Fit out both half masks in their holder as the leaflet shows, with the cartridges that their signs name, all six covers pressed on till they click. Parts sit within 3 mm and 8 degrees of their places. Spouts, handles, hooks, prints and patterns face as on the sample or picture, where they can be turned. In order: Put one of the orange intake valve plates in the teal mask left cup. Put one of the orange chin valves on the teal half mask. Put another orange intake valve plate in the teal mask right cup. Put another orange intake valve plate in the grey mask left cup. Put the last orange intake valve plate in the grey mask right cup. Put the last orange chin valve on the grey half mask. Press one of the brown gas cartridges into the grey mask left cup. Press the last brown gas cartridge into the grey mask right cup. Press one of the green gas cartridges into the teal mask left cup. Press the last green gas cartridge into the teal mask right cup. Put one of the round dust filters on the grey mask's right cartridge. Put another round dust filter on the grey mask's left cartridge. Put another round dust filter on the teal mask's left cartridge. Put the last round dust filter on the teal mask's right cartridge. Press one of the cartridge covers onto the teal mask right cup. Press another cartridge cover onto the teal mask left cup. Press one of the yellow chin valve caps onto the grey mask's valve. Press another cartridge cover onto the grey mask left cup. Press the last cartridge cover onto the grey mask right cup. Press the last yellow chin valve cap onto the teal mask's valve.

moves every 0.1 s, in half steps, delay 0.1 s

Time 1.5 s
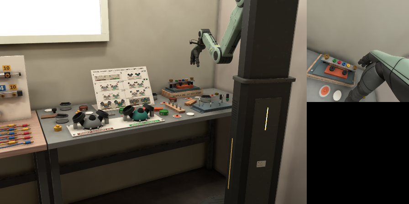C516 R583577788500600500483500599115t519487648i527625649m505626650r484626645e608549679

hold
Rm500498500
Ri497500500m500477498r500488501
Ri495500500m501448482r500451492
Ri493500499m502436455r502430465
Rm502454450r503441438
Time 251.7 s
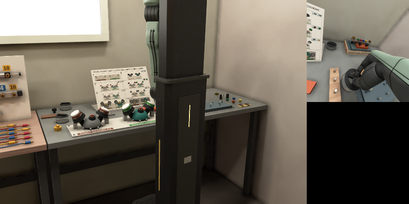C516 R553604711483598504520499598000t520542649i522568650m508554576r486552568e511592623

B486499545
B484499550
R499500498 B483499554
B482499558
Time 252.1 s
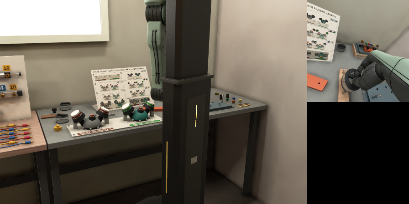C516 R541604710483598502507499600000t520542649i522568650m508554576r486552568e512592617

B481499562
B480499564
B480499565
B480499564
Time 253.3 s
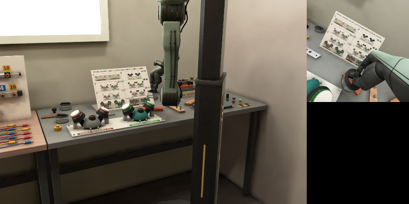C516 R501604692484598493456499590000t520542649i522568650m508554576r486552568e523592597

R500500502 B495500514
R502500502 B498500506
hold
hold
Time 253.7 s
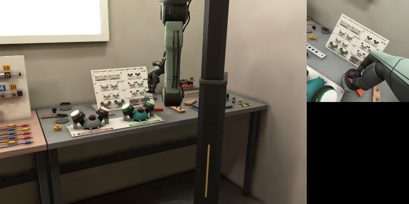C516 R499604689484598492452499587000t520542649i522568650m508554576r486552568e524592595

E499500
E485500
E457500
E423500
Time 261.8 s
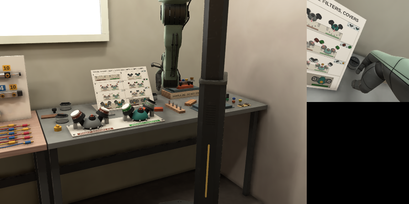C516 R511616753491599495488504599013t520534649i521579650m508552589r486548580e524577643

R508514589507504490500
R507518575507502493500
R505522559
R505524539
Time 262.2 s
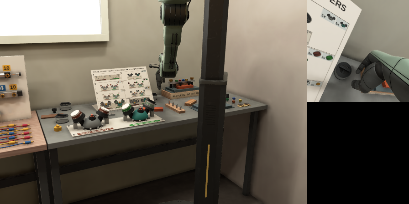C516 R513619773500600498491502600013t520534649i521579650m508552589r486548580e523565659

R502522521
R502516507
hold
hold
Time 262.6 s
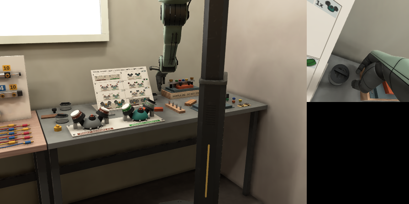C516 R514624779500600499491501600013t520534649i521579650m508552589r486548580e523560664

hold
R484502499
R467500497
R456500495
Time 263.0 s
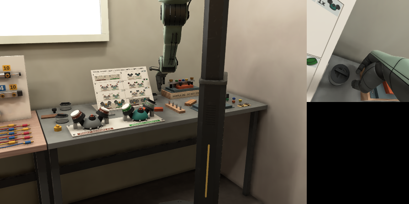C516 R513624779500600499491501600013t520534649i521579650m508552589r486548580e522560664

R453502495500502500500
R463506496
R479512497503502500500
R486520498
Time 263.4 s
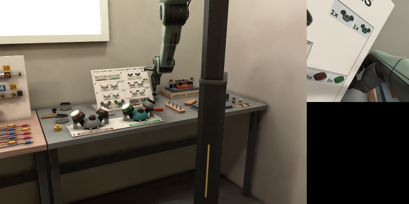C516 R504625778500600499492501600013t520534649i521579650m508552589r486548580e518560663

R489524498500502500500
R493520499500502500500
R497516500t500502500i500498500
R500512500t500505500i501495500
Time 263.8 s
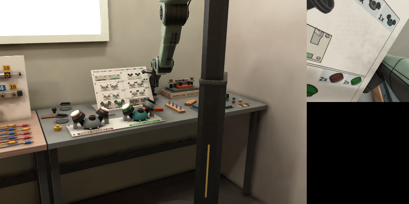C516 R501629778500600500493500600013t520534649i521579650m508552589r486548580e516561663

R500508500t500505500i501495500
Rt500505500i501495500
Rt499505500i500495500
Rt500502500i500495500
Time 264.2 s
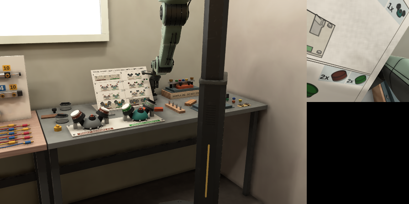C516 R501631778500600501493499600005t520539649i522573650m508552589r486548580e516560663

Rt500499500i500494500
Ri501494500
Ri501493500
R501500499t500504499i500497499
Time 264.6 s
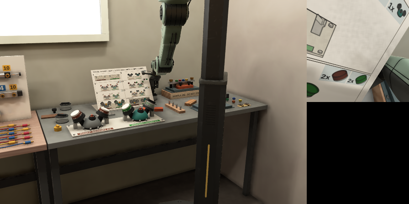C516 R501631778500600501493499600002t519539649i522568651m508552589r486548580e516560663

R500494497t501509498i501495498m500500498r500500498
R500480500t501513497i501494497m500499496r500500496
R501466501t501511497i501492497
R510464501i502490497m500500496r500500496
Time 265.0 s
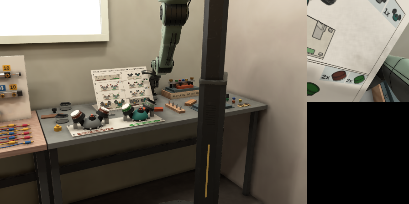C516 R501629778500600501493499600000t520541649i522567651m508552587r486548578e517561663

R521470500m500500496r500500497
R536476503m500500496r500500497
R547480505m500500496r500501497
R547486505
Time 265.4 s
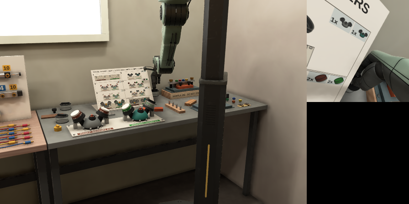C516 R506622778500600501493499600000t520541649i522567651m508552582r487548573e519562662

R541490502m500500496r500501497
R524496500
Rm500501497r500501497
hold
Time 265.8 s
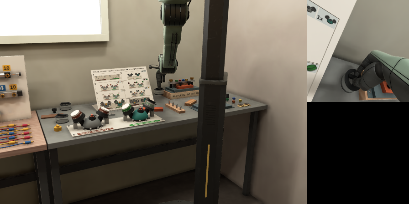C516 R514620779500600501493499600000t520541649i522567651m508552578r486550570e523561663

hold
Rm500501499r500501499
R500498500
R501490496
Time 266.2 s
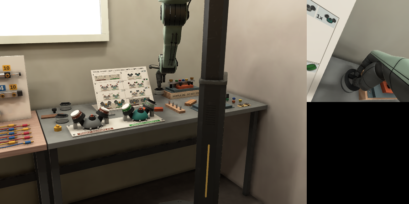C516 R514620779500600500493500600000t520541649i522567651m508554576r486551567e523561663

R505482488
R512476473499502499500
R518472457
R526470442498504496500
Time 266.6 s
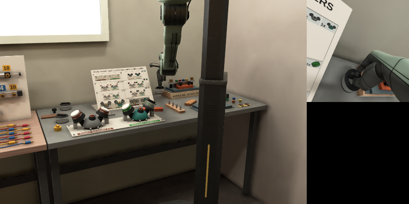C516 R516616775501600500494500600000t520541649i522567651m508554576r486551567e523564660

R532470429497508492500
R536472419497512489500
R537476415495512487500
R539484411495512487500
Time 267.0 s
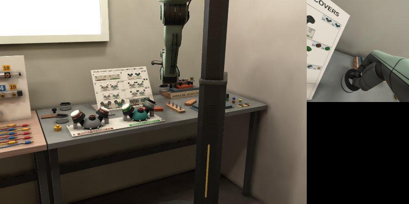C516 R523609759507600499501500600000t520541649i522567651m508554576r486551567e524574648

R540490409497514486500
R541494408495514485500
R543496406495512485500
R544498407497512486500
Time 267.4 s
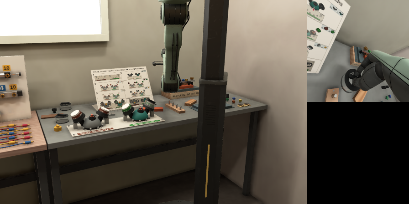C516 R533607738517599497511501599000t520541649i522567651m508554576r486551567e524583633

R543498409495512487500t502509498
R537496418495510490500
R531494431497506494500
R521490451
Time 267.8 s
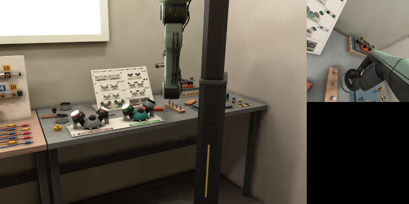C516 R541606719524597494518501598000t520541649i522567651m508554576r486551567e525588618

R511488470
R505492486499500499500
R501498496
hold
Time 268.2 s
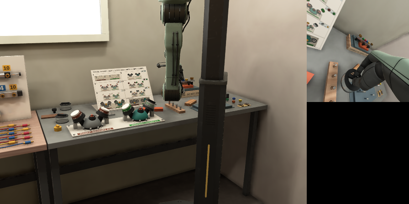C516 R544604713525597494519502598000t520541649i522567651m508554576r486551567e525590612

hold
hold
B500500504
B500500512
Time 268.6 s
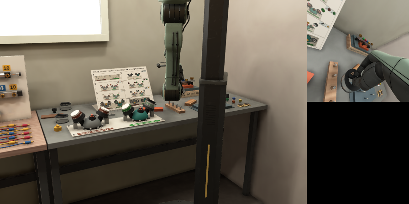C516 R544604713525597493519502598000t520541649i522567651m508554576r486551567e525590612

B500500521
B500500529
R497498500 B500500537
B500500544
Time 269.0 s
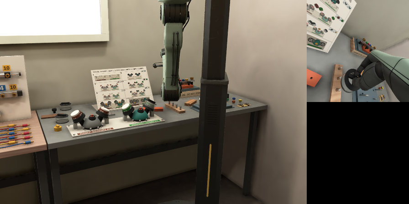C516 R534604713525597495511502599000t520541649i522567651m508554576r486551567e523590611

R499500499 B500500550
B500500555
B500500559
B500500562
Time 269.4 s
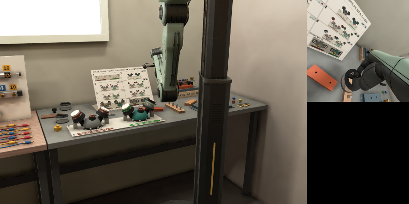C516 R514604710526597499495502600000t520541649i522567651m508554576r486551567e520590608

B500500564
B500500564
B500500564
B500500562
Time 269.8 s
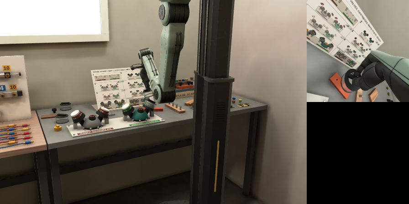C516 R489604702525597504476502597000t520541649i522567651m508554576r486551567e515590603

B500500558
B500500554
B500500548
B500500542
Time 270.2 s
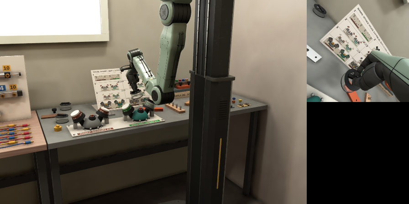C516 R469604690524597509459502591000t520541649i523567651m508554576r486551567e512590597

B500500534
B500500527
B500500518
B500500510
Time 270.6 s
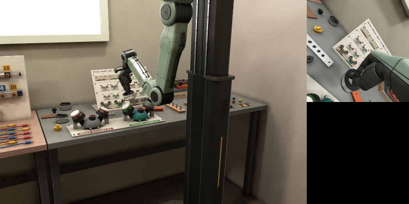C516 R459604682523597511450502587000t520541649i523567651m508554576r486551567e511590594

R502500502 B503500503
B512500500
B525500499
B537500500
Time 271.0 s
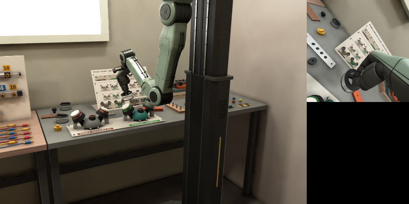C516 R456604681523597511449502586000t520541649i522567651m508554576r486551567e509590592

B545500500
B551500500
B553500500
B551500501
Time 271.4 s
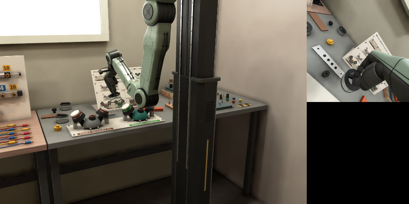C516 R439604672523597511449502586000t520541649i523567651m508554576r486551567e492590584

B545500501
B537500501
B526500500
B513500500
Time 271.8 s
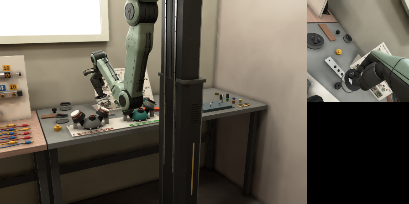C516 R419604662523597511449502586000t520541649i523567651m508554576r486551567e474590575

hold
hold
hold
hold
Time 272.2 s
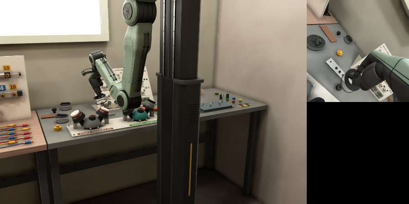C516 R418604662523597511449502586000t520541649i523567651m508554576r486551567e471590574

hold
hold
hold
hold
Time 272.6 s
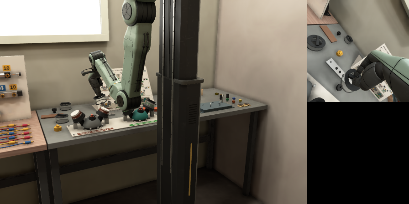C516 R418604662523597511449502586000t520541649i523567651m508554576r486551567e471590574

hold
hold
E490499
E465496
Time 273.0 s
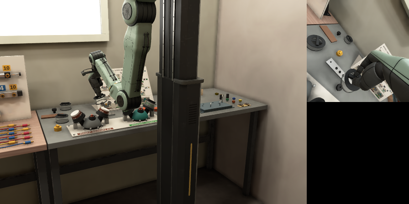C516 R418604662523597511449502586000t520541649i523567651m508554576r486551567e471590574

E432493
E401490
E381488
E377488
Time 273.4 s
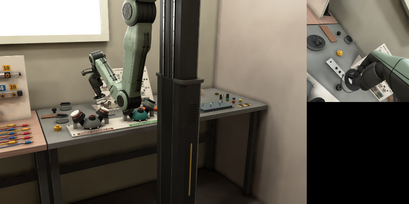C516 R418604662523597511449502586000t520541649i523567651m508554576r486551567e471590574

E389489
E417492
E452495
hold
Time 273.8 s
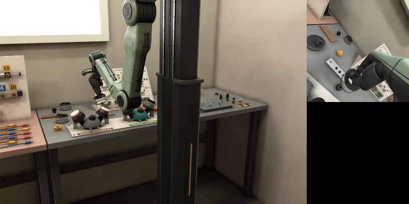C516 R418604662523597511449502586000t520541649i523567651m508554576r486551567e471590574

hold
hold
hold
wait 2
R504492495
